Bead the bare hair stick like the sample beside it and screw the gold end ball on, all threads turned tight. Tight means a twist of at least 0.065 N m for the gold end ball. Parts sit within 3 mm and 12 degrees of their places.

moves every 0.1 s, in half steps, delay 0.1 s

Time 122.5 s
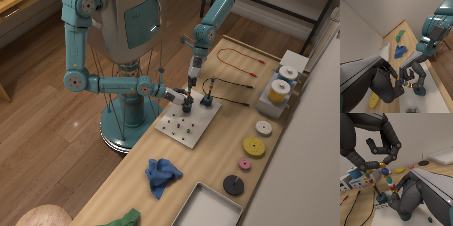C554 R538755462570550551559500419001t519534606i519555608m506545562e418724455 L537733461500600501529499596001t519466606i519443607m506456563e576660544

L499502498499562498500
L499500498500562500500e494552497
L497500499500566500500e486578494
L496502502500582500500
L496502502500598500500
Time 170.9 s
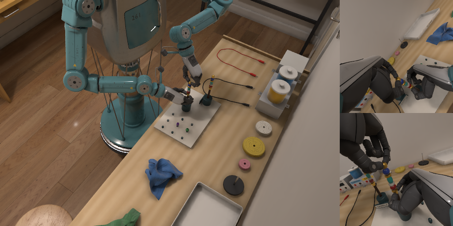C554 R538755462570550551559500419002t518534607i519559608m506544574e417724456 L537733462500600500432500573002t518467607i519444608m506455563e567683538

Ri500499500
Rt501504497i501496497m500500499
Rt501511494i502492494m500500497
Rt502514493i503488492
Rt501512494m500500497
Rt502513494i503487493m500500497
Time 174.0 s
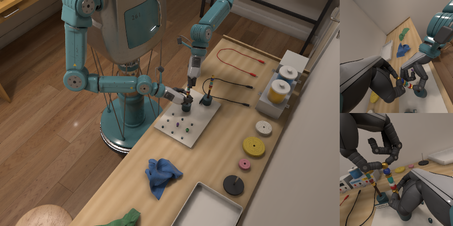C554 R538755462570550551559500419000t518535606i519555607m506545563e418724456 L537734461500600500512500599002t521467606i518444608m506455562e575674548

L501508502500514500500
L504508503502508499500
hold
Lt496488493i503515491
L501508502
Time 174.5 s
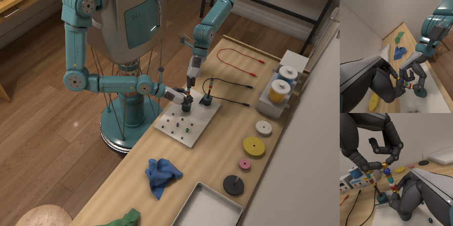C554 R538755463570550551559500419000t518535606i519555607m506545563e418724456 L537734461500600500521500598002t521467606i518444608m506455562e575673548

hold
hold
hold
hold
hold
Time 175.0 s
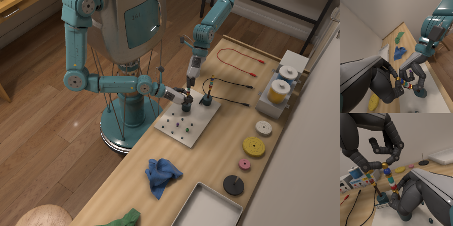C554 R538755463570550551559500419000t519535606i519555607m506545563e418724456 L536734461500600500521500598002t517466606i519443608m506455562e575673548

hold
hold
hold
hold
hold
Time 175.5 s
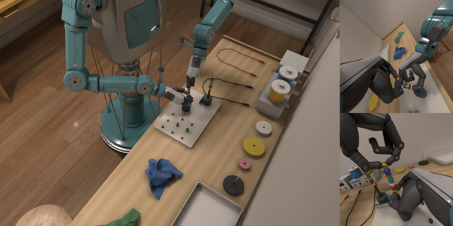C554 R538755463570550551559500419000t519535607i519554607m506545563e418724456 L536734461500600500521500598002t517466606i519443608m506455562e575673548

hold
Rt500514492
hold
hold
hold
hold
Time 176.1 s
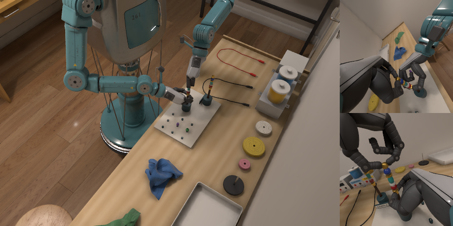C554 R538755463570550551559500419000t518535607i519555607m506545563e418724456 L536734461500600500521500598002t516466606i519443608m506455562e575673548

hold
R500500500
hold
hold
hold
Rt500508495i501493496
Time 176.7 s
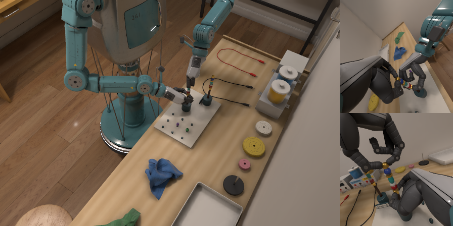C554 R538754463570550551559500419000t518535606i519554607m506545563e418724456 L536734461500600500521500598002t516466606i519443608m506455562e575673548

Rt500501499i500499499 Lt502488492
Rt500499500i500501500
Rt500499500i500501500
Rt500498500i500501500
Rt500497500i500502500
Rt500496500i500503500
Ri500503499
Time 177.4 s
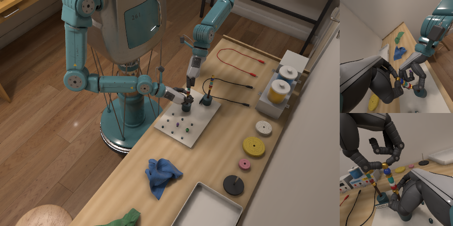C554 R538754463570550551559500419005t518531607i519558608m506545563e418724456 L536734461500600500521500598002t516466606i519443608m506455562e575673548

Rt500501500i500503500m500499503
Ri499502500m500499507
Rm500498507
R498500496m500499507
Ri500501500m500500505
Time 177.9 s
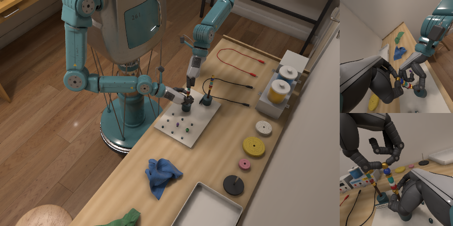C554 R538754463570550551559500419006t518531607i518561607m506543569e418724456 L536734461500600500521500598002t516466606i519443608m506455562e575673548

hold
hold
R499502498m500501501
hold
Rm500500501
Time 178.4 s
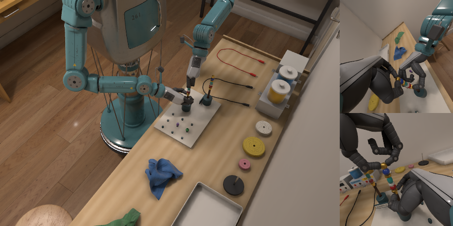C554 R537755462570550551559500419006t518532607i518562607m506543574e417724456 L537734461500600500521500598002t516466606i519443608m506455562e575673548

R500500500
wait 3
R501500497t499503499i500498500
Rt499505499i500496500
hold
Rt500499500i500495501
Ri500495501
Ri500495500
